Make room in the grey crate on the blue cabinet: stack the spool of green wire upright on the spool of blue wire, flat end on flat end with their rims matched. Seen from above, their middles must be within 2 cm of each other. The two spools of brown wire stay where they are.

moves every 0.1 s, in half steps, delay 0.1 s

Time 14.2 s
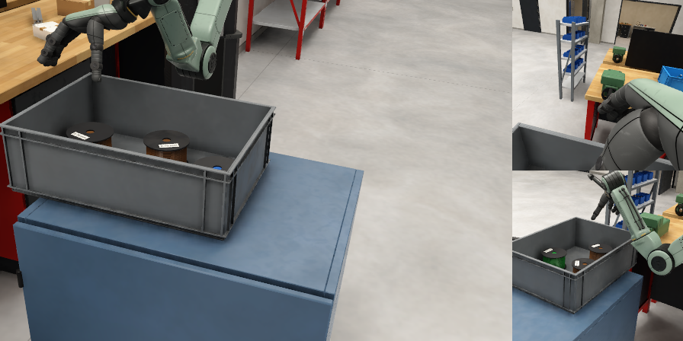C529 R404608549475587457407490534115t519487648i527625649m505626650r484626645e467624625

hold
Rt500498500i500503499m500501500
Rt500490496i500512494m500507496r500503498
Rt499481490i500521488m500515491r500512493
Rt502475483i500525480m500524483r500522485
Rt501480484i500521482m500522482r500524483
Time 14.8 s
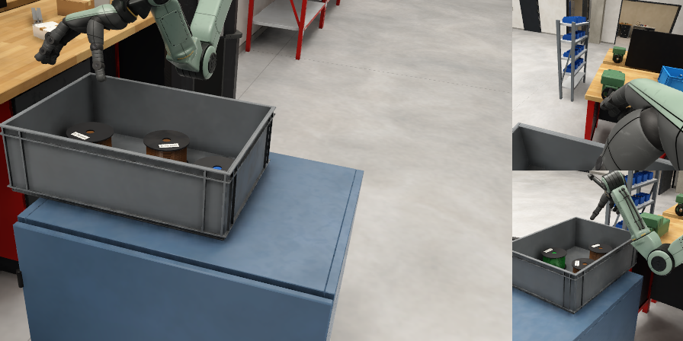C529 R404608549475587457407490534115t519468638i527644640m505641641r484638638e467624625

Rt501487488i500511487r500514488
Rt497495494i500505493m500507493r500507493
Rt499498497r500505495
Ri500498501m500499500r500502499
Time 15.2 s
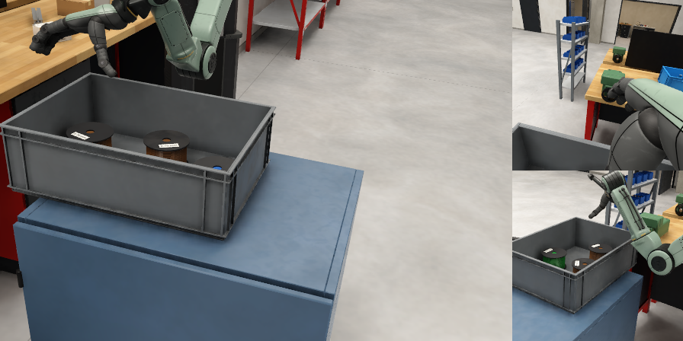C529 R404608549475587457407490534115t519457626i527655626m505656627r484654625e467624625

R508504492502500500500t501504503i500494506m500495505r500495505
R522508477506498501500t500507507i500491509m500492508r500490509
R539512460511496505500t500510510i500490510m500490510r500493505
R548518448517496506500t500510508i500495504m500495504r500494505
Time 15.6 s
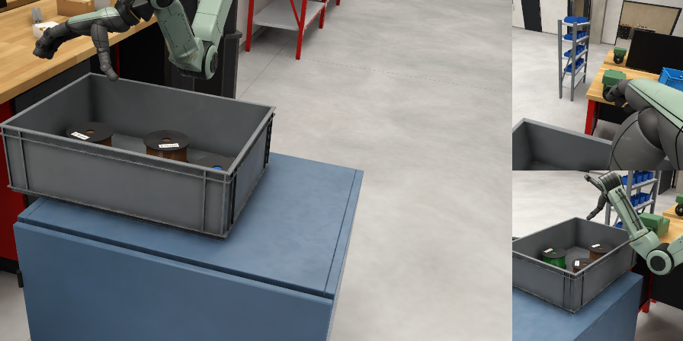C529 R407609545474588459406488533115t519461631i527648633m505650633r484648631e468623624

R558522438522494510500t500505504i500496503m500495504
R566524432527492515500
R571526429523490516500
R571528427515488514500t500501500r500499500
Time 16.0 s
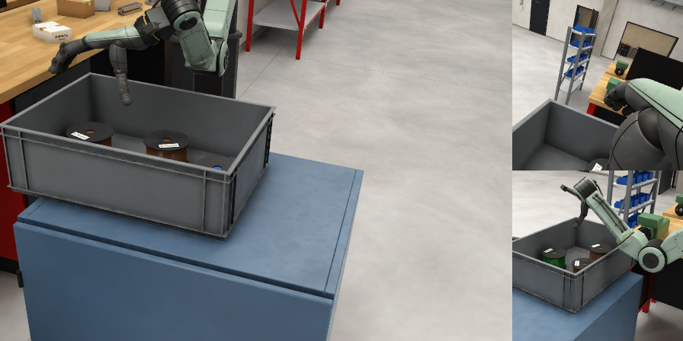C529 R422615530467591476407472524115t519468637i527643638m505643639r484644634e479616615

R569528428507486506500
R566526432501486496500
R558526438502488492500
R553526445504490491500t500498499i500499500m500499500
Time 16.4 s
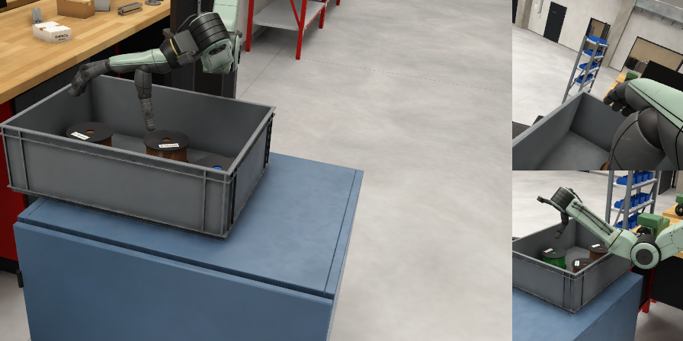C529 R437622515468592477405470513115t519470638i527643638m505643639r484643634e486610609

R545530451506492491500t501500500i500497501m500498500
R537536460508494494500t501500500i501500500m501500500
R523540473507494496500i500501500m500501500
R512544486507496498500m500501500
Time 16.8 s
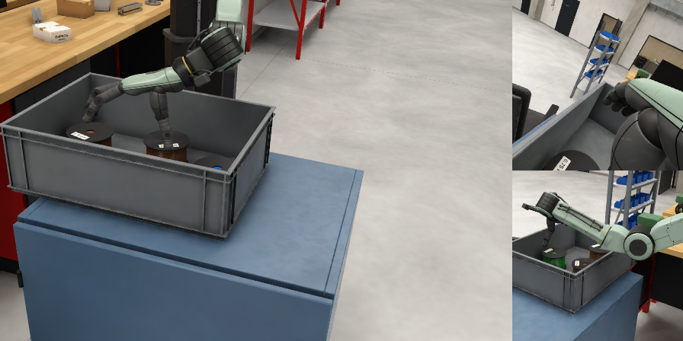C529 R445629506473594481404474507115t520470637i528642638m506643639r484643634e489602603

R503542495504498499500
R502534499504498499500
R500522500
R500510500
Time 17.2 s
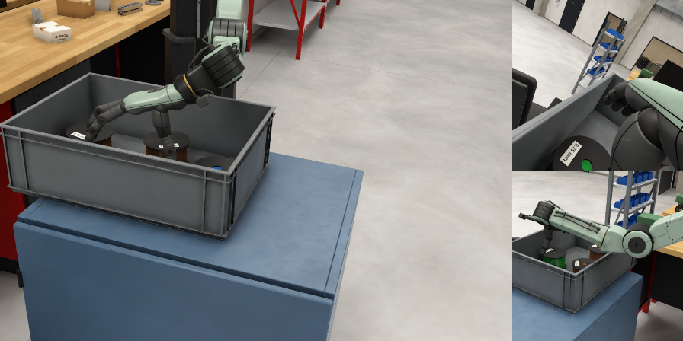C529 R446637506474595484404474505115t520470637i527642638m505643639r484643634e489601603

hold
hold
R500502500
R500516500
R500532498t500502501i500497502m500498502r500499501
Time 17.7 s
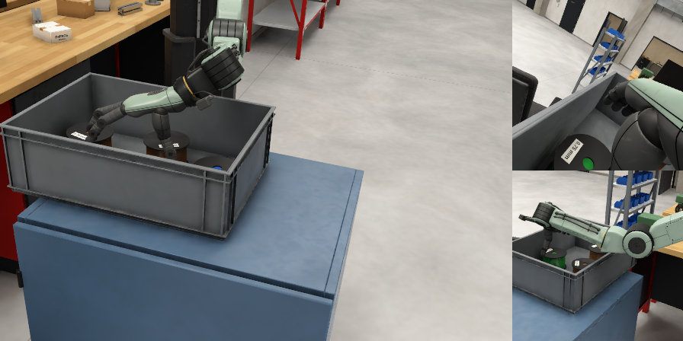C529 R445638506474595484403474505115t520470637i527642638m505643639r484643634e489601603

R500546498t500505503i500494504m500495504r500496504
R500550498t500509505m500495504r500492506
R500548500t500509506i500495504m500494504r500495504
R500540500t500505503i500495503m500494503r500494504
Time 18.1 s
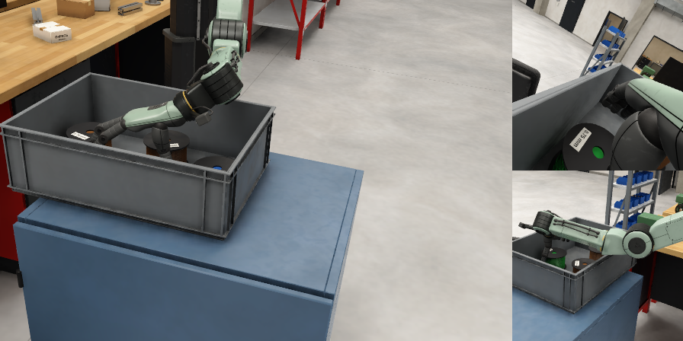C529 R445647505474595484403474505115t519474640i527637642m505639642r484639638e489601603

R500532500t500498499i500495503m500495503
R500524500t500498499
R500512500t500499500i500499501
Rt500500499
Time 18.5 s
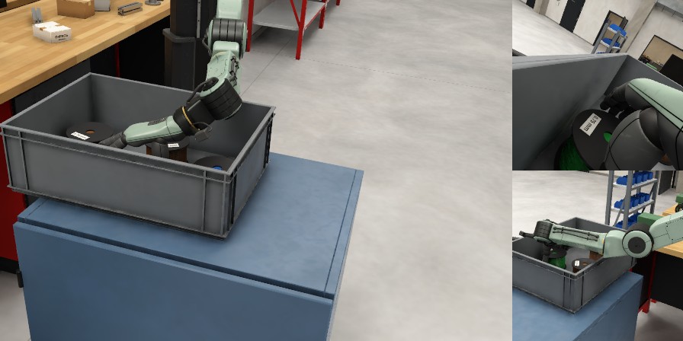C529 R445655505474595484403474505115t519477642i527632645m505632646r484633642e489601603

Rt500505501i500497501m500498500
Rt500502501i501500500m499500500
Rt500500501i500498501m500498501r500498501
Rt500502502i500497503m500496503r500494503
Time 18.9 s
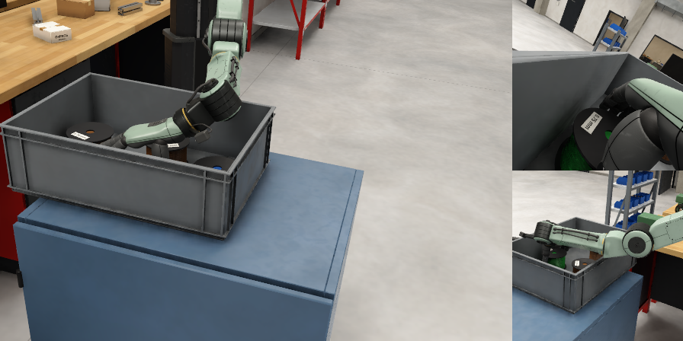C529 R445655505474595484403474505115t519481643i527631646m505632646r484633642e489601603

Rt500504503i500495503
Rt500505503i500495503m500495502r500495502
Rt500505503i500494502m500495501r500496501
Rt500506503i500498501m500495501r500496501
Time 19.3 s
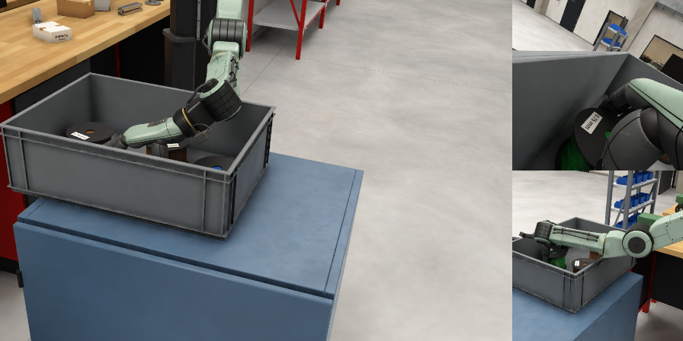C529 R445655505474595484403474505115t519484646i527627649m505626649r484627645e489601603

R502502500t500502501r500495501
Rm500495500r500494500
hold
Ri500499500m500495500r500496500
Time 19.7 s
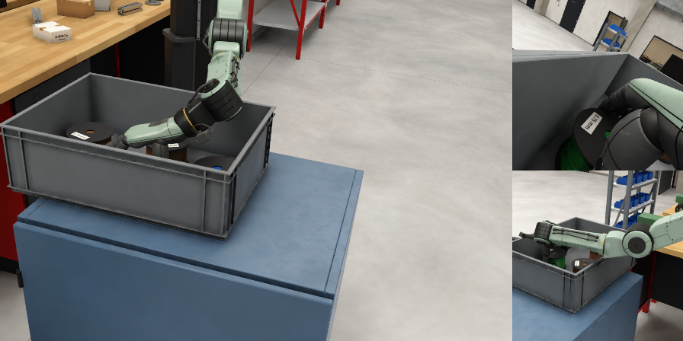C529 R446655505474595484404474505115t519483646i528626649m505620650r484620645e489601603

Rm500495500r500495500
Rm500495500r500495500
Rm500495500r500495500
Rm500495500r500495500
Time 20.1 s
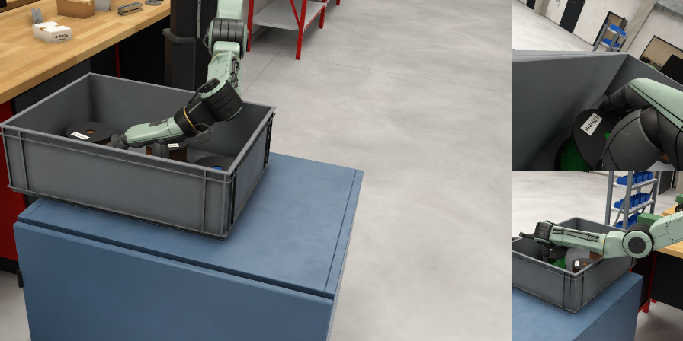C529 R446655505473595484404474505115t519482646i527625649m505614650r484614645e489601603

Rt501505502i500498501m499500500r499500500
Rt501518505i500492502m500497500r500502500
Rt501532507i499485504m500493500
Rt500540506i499478505m501487500
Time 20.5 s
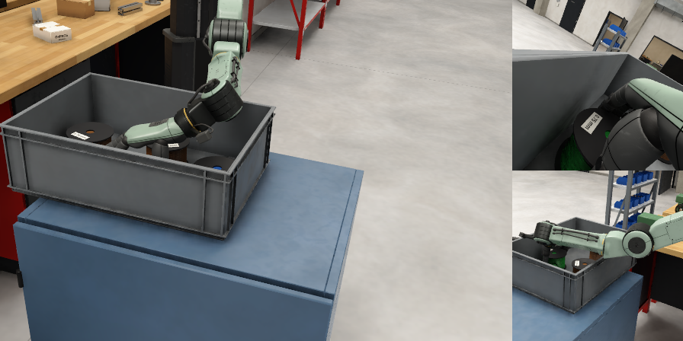C529 R446655505473595484404474505115t520487648i528625649m505617650r484614645e489601603

Rt499535505i499476505m501483499r500499500
Ri499474505r500495500
hold
Ri498478505m501486499r500499500
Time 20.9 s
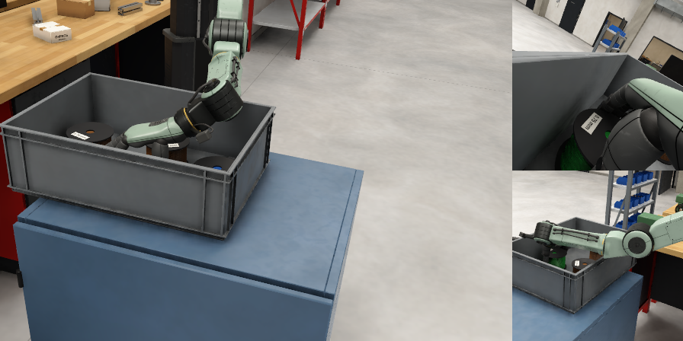C529 R446654505473595484404473505111t519489648i528624649m505614650r484611645e489601603

Rt500534504r500503500
R498502500i498477504
R498488500500496498500
R500472502500494498500r500497500
R505450503500488498500
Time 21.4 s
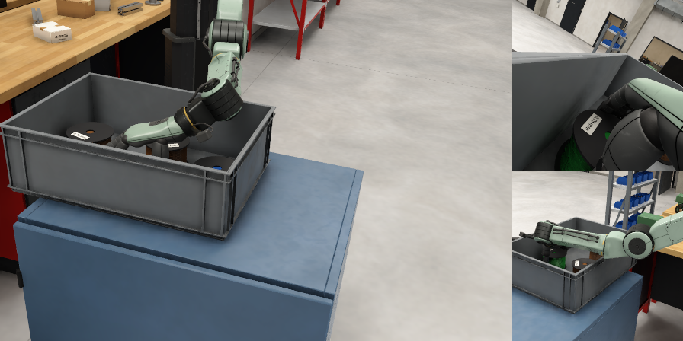C529 R445654506473595484404474503111t518487647i528622650m505612650r484614645e489604605

R513436507500482500500
R521432513500476500500i498480504m501490499r500502500
R530436513500472500500
R538446513500468500500
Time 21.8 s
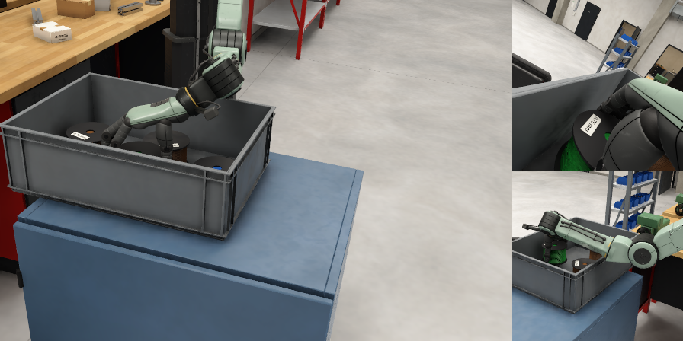C529 R448643507476595481404474491110t518487647i528621650m505612651r484611645e489611610

R546456515500466500500
R553464517500466500500m501489499r500498500
R560470517500466502500
R564478518500466502500
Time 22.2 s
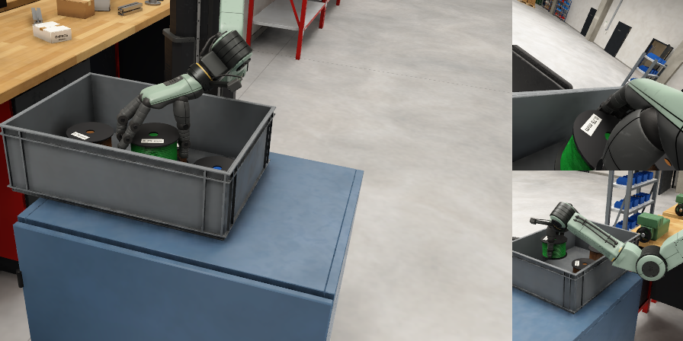C529 R460632510482595475410474464110t518487647i528620651m505612651r484612645e492622620

R566484518500468500500t502535505r500502500
R568488517500470498500
R567492514500472498500
R561496513500474500500r500498500
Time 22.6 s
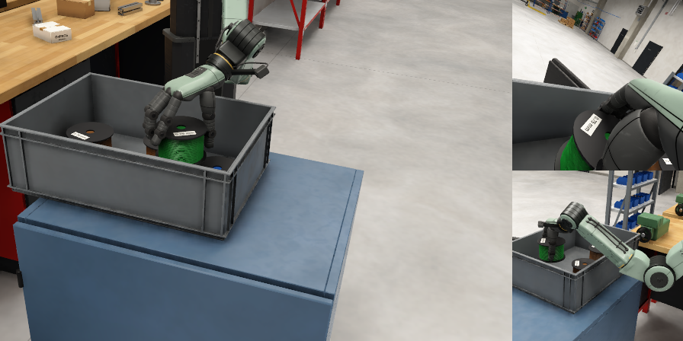C529 R473630513488595471420473446110t518487647i528620651m505612651r484613645e494626625

R554498513500478500500
R549500512500480500500
R543504508500482500500r500502500
R532504504500486498500
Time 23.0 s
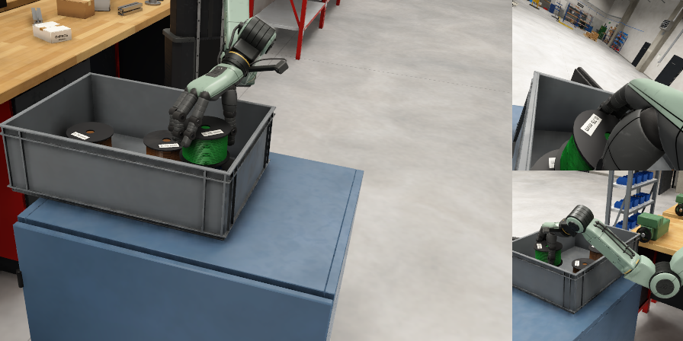C529 R487631516493595469433473431110t519487647i528620651m505612651r484611645e497630630

R522504501500490498500
R512502501r500498500
hold
hold
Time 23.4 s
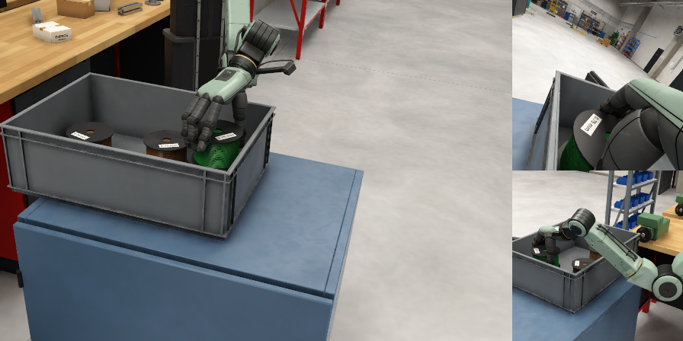C529 R491632516496595469437473427110t519487647i528620651m505612651r484613645e497631631

Rr500502500
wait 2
Ri498482503r500498500
R501494504
hold
R500496502i498480504r500502500
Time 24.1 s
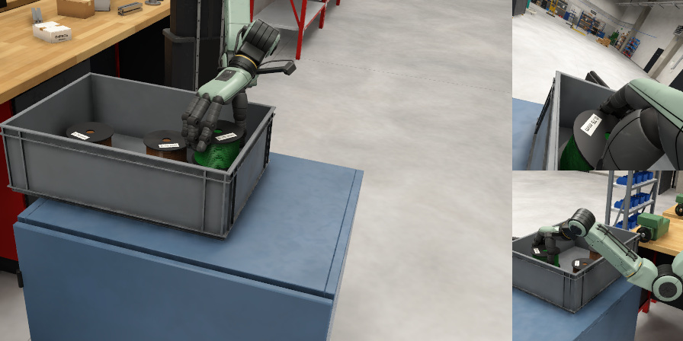C529 R491632516496595469436473428111t519487647i528622650m505612651r484611645e497631631

hold
hold
R502502499r500498500
R505510497
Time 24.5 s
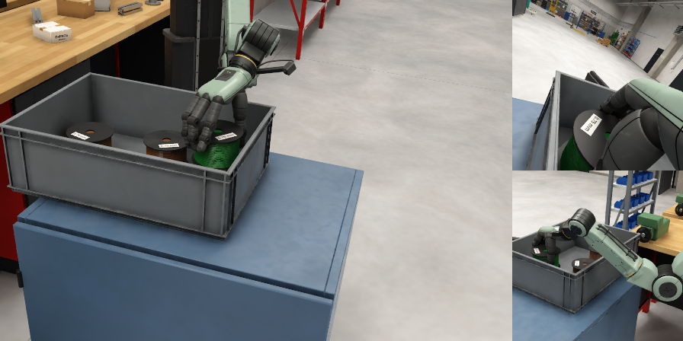C529 R491632516496595469436473428110t519487647i528621650m505612651r484613645e497631631

R507514498
R504514499r500502500
R502510500
R500508502
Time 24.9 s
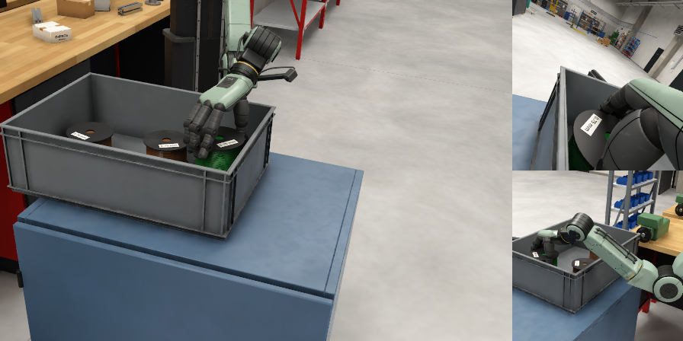C529 R492636515496595469436473428110t519487647i528621650m505612651r484612645e497631632

R500506502r500498500
R500506502
hold
Rr500502500
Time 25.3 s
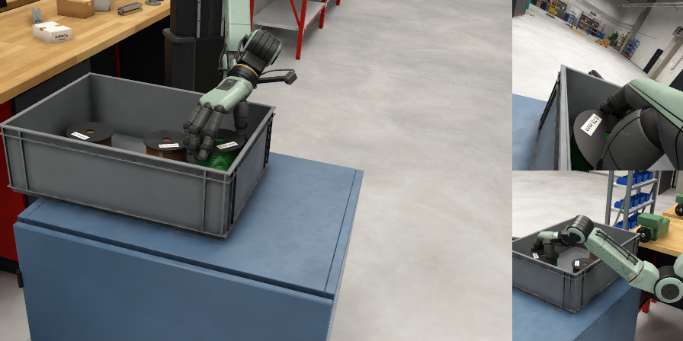C529 R492637515495595468437472428110t519487647i528621650m505613651r484611645e497632633

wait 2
R500506500t501517504i499490503m501494500r500499500
R500504500t499500500i500501500m500499500
Rt500499500m500501500r500499500
R500502500t500500499r500501500
R500498502t500500499i499500500m500501500
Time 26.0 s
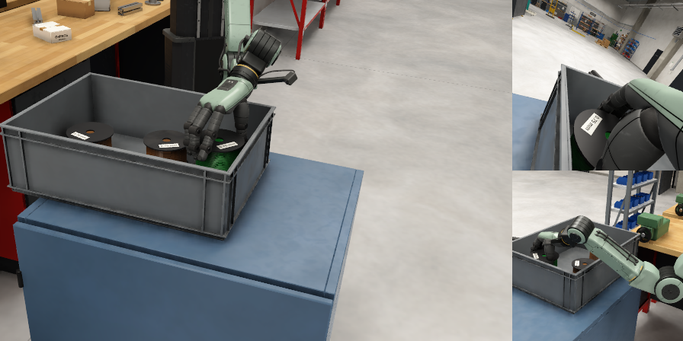C529 R492637515495595468437472428115t519484647i528624650m505615651r484612645e497632633

R501496506t500500499i500501500r500502500
R502482507t500495497i500505498m500505500r500505500
R503466505t500491495i500511494m500513499r500510500
R501450504t500489494i500513493m500518495r500517497
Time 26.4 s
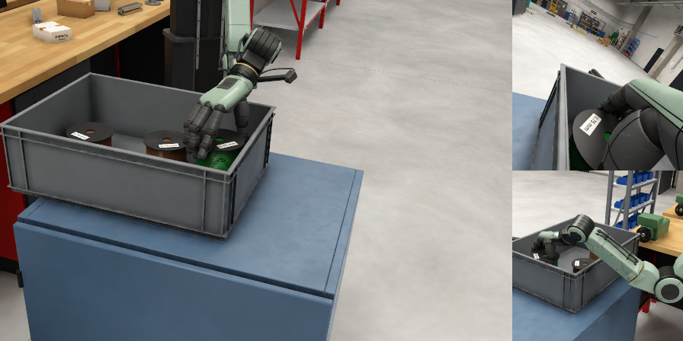C529 R492634516496595469437473427115t519483645i528625649m505618651r484616646e498631632

R499438504t499493496i500510494m500515493r500516495
R500428508497500503500t500497499i500509495r500513494
R501424515495500505500t501501501
R502428517494500507500t502502501i500500499
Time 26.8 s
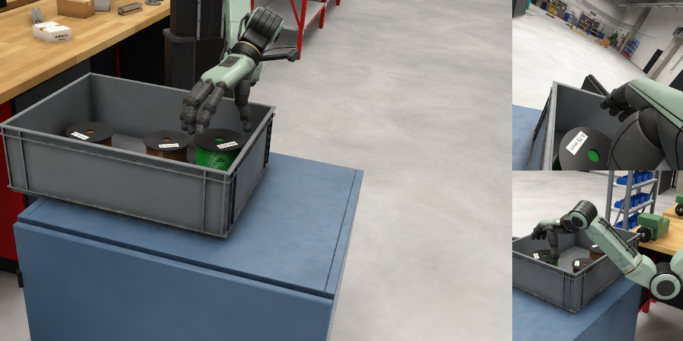C529 R492623517495594468437472428115t518474640i528635644m505635644r484634641e499629629

R502436519493500511500t503502501
R502446519491500510500t500501500
R500454516492500508500
R501464515
